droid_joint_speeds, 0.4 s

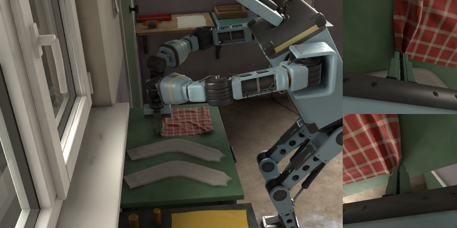R joints 112 17 -93 61 86 -81 -39, 634 -125 138, 1 1 -100, 99 -10 1, 3. L joints 116 15 -100 60 93 -78 -47, 633 116 137, 0 -2 -100, -100 2 0, 5. Torso joints 374. Base. Camera 568 1636 1058, 0 -87 -49, -100 3 -6

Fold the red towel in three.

[0.28, 0.39, 0.03, 1.00, 0.14, -0.22, 0.60, 0.95, 0.35, 0.40, 0.00, 1.01, 0.09, -0.14, 0.58, 1.00, -0.002, 0.000, 0.000, 0.000]
